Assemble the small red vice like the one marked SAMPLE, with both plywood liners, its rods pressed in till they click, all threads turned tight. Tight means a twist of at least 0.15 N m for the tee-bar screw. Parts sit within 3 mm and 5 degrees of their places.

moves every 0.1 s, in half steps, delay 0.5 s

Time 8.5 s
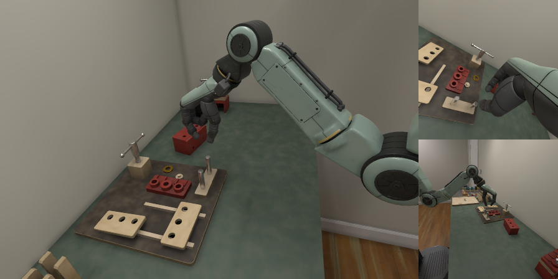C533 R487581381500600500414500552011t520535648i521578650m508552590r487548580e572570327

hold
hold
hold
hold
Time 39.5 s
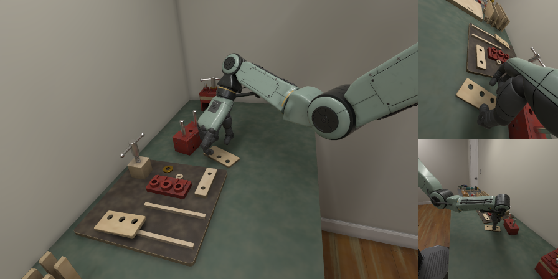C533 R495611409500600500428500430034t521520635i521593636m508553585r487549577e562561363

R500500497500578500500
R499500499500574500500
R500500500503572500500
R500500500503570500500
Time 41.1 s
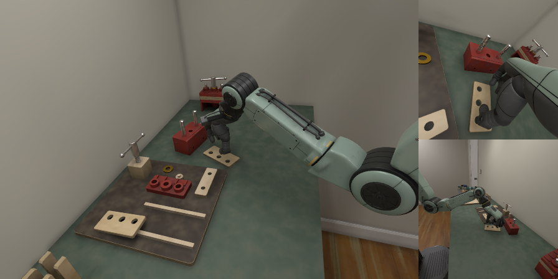C533 R495610410499600500466500594035t520519635i521593636m508553590r487548580e572581330

R499500499500566497500
R499498499500550497500
R500498500499532499500
hold
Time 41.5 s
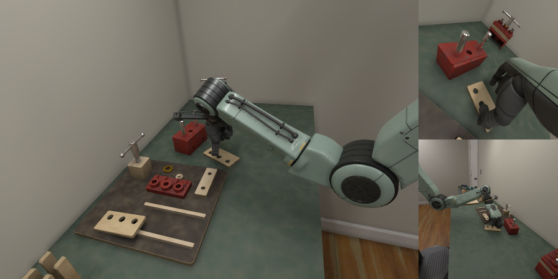C533 R495610410500600500522500597035t520519635i521593636m508553590r487548580e561576333

R501500499499502499500
R501500499
hold
R499504501
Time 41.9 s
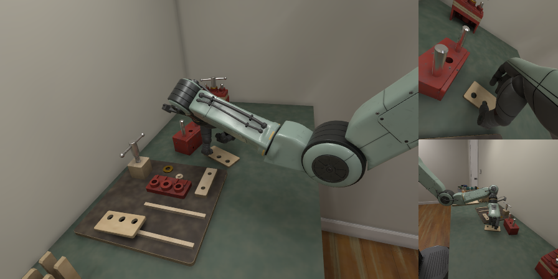C533 R495610410500600500566500575035t520519635i521593636m508553590r487548580e549568338

R499512501
R499520501501500499500
R499526501
R499528501
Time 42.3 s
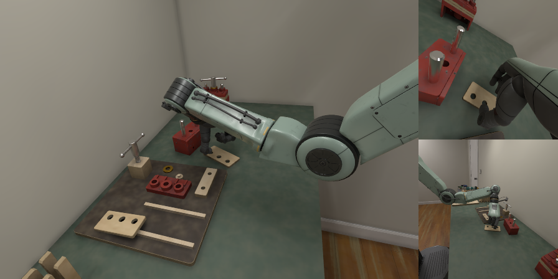C533 R495610410500600500570500571035t520519635i521593636m508553590r487548580e548566339

R500522500
R500514500
R500506500
hold
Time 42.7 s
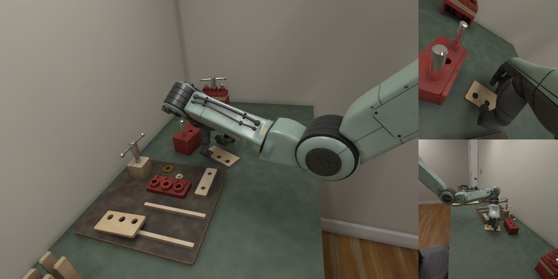C533 R495614410501600500570499571035t520519635i521593636m508553590r487548580e548566339

hold
R500504500501500499500t501503494i501497495
R500506500t501505494i501495495
Ri500499500
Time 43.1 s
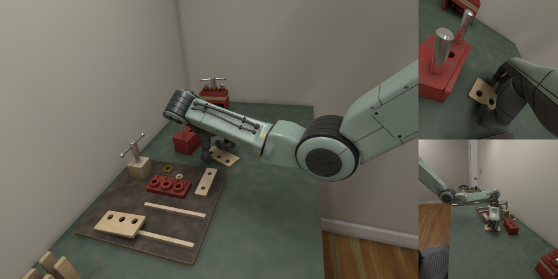C533 R494618410501600500570499571035t520519635i521593636m508553590r487548580e548566339

Rt500503502i500497501m500500499r500500499
R500496500m500500498r500500498
R500492500i500496500m500500497
R500480500t500503500i501496499r500500498
R500464500500498500500m500500498
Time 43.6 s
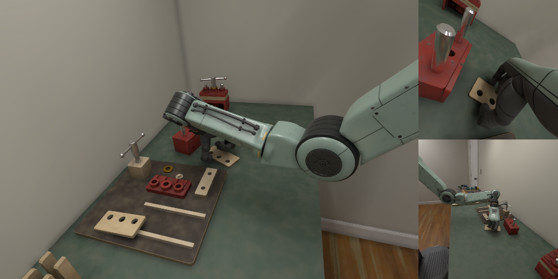C533 R494619410502600501570498571032t521521631i521591632m508553590r487548580e548566339

R494442503500490500500t500504498i501496498m500500498r500501498
R490424505499482501500t500505498i500495498
R486424509499474501500t500506498m500500498r500501498
R483434512500468500500t500507498i500494498
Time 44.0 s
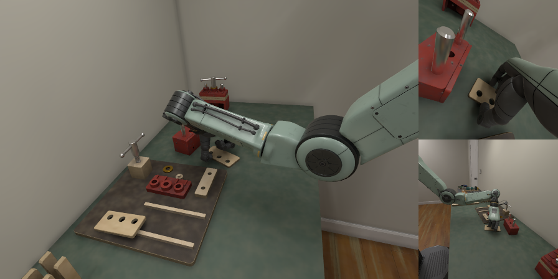C533 R494618410502600501570498571030t521522632i521591634m508553588r487548578e548566339

R481444512500464500500i501493498
R482454511500464500500
R482462511500464500500t500509498i501492497m500500499r500500499
R482466511500464500500
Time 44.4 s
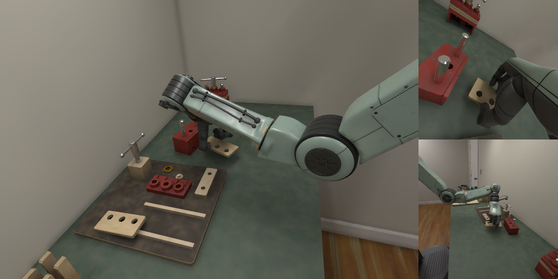C533 R493608411501600501566498575031t521522632i522590633m508553586r487549576e547566339

R482468513500464500500t501510498i502490497m500500498r500500498
R481472512500464500500
R481474512500464500500t501512497i502489497
R483476512501464501500
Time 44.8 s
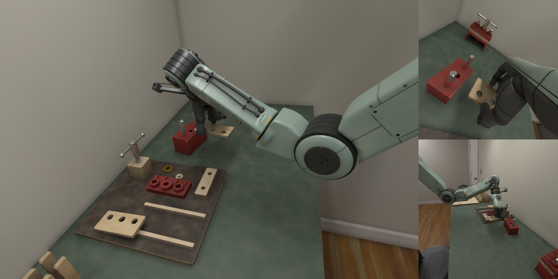C533 R490594413501600501546499589031t521522632i521590633m508553584r487550575e547566340

R483478512500464503500t501513496i501488496m500500499r500500499
R482480511499464501500
R481482512500464500500t501514497i502486496m500500499
R481484512501464501500t501515496m500500499
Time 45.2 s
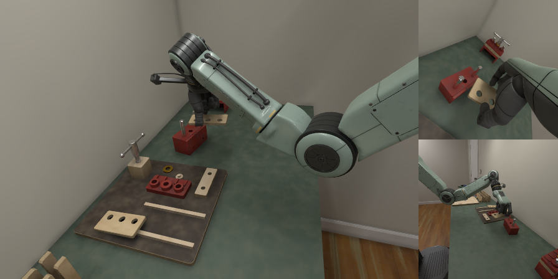C533 R485586416501600501516499599031t521522632i522590633m508553582r487550573e548566341

R482486511501464501500
R483488512499464501500t501516496i502485495m500500499r500501499
R482490511499464501500
R483492512500464500500t501518495i502483494m500500499
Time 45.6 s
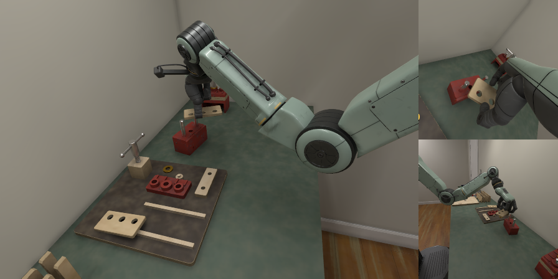C533 R482581418501600501491499600031t521522632i522590633m508553582r487550572e549565344

R482494511501464501500
R482498511500464503500
R482502511499464501500t501520494i503482493m500500498r500500499
R483506512500464500500
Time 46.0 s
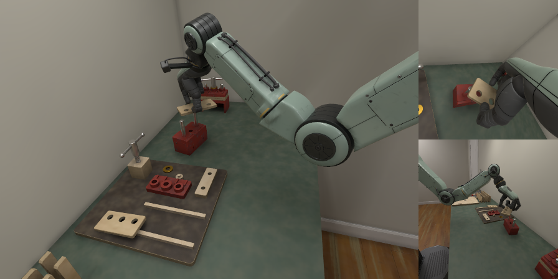C533 R477578421500600501460499592031t522522632i522590633m508553580r487550572e550564347

R482516513501466501500t501521494i503480493r500500498
R483526509500468503500
R488532507499476501500t501522493i503479492m500501499r500501499
R493536504499486501500
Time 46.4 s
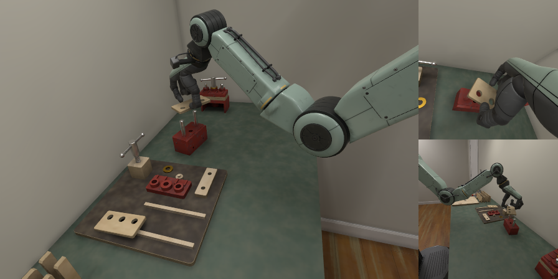C533 R473576423500600501436499577031t522522632i522590633m508553580r487551571e551562352

R499524501t502524493i504478492r500501499
hold
R500498500501500501500
hold
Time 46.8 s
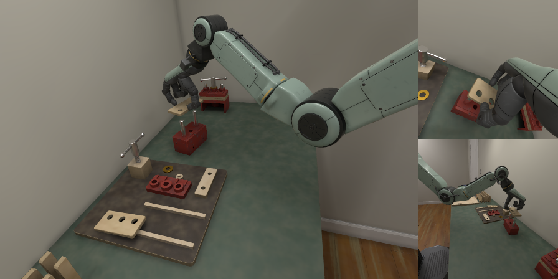C533 R469579426500600502420499560031t522522632i522590633m508553578r487551569e551559356

hold
R499500501498500496500
R499502501497502494500
R499506501
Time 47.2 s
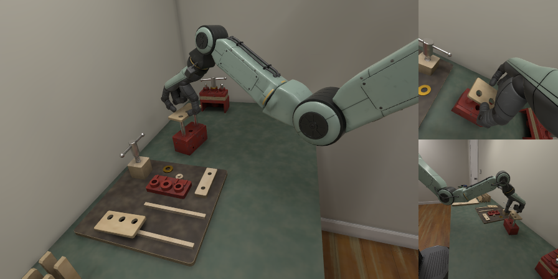C533 R468585427499600501415499552031t522522632i522590633m508554577r487552568e552560357

R500512500
R500510500
R499506501
R500504500
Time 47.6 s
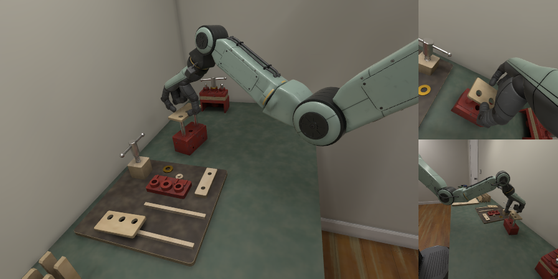C533 R468585427500600501415500552031t522522633i522590633m508554577r487552568e552559357

R499504499
R500504497
R501506496
R501506499
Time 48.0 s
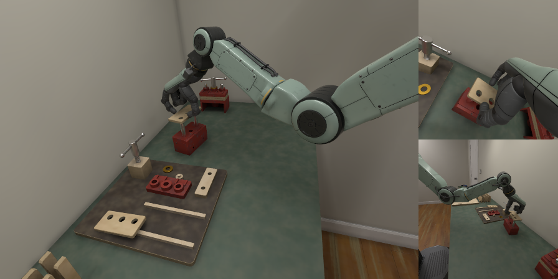C533 R468587427501600500415501553031t522522633i522590633m508554577r487552568e551559357

R503502503
R501500501
R497500500
hold
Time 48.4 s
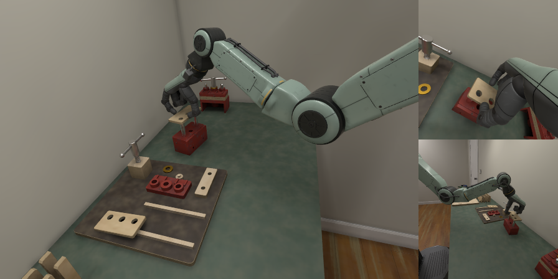C533 R468587427501600500415501553031t522522633i522590633m508554577r487552568e551559357

R500500500
hold
R500500500
R500504500
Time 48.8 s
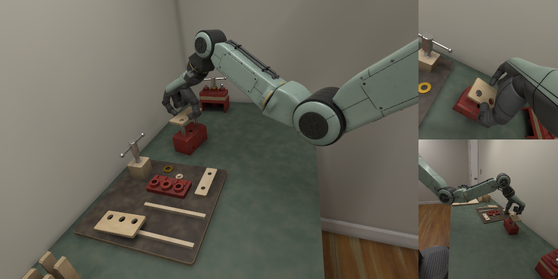C533 R468588427501600500415501553031t522522633i522590633m508554577r487552568e552560357

R500520500
R500538500
R500550500
R500552500t501524491i503477491m500500499
R501542499
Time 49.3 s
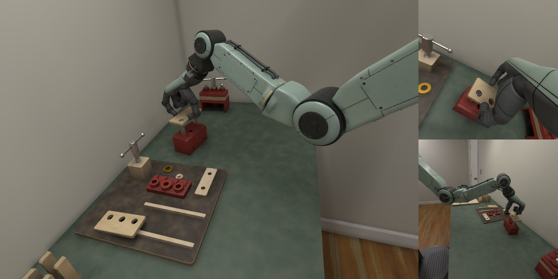C533 R468589427501600500415501553031t522522633i522590633m508554577r487552568e552559357

R500526500
R500512500
hold
hold
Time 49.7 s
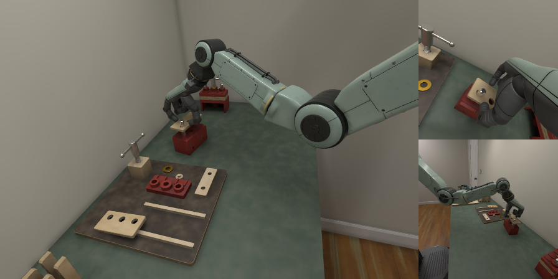C533 R468596427501600500415501553031t522522633i522590633m508554577r487552568e553561356

hold
Rt500513497i501488497
R500498500t500501500i500499500
Rt500499501i500500501
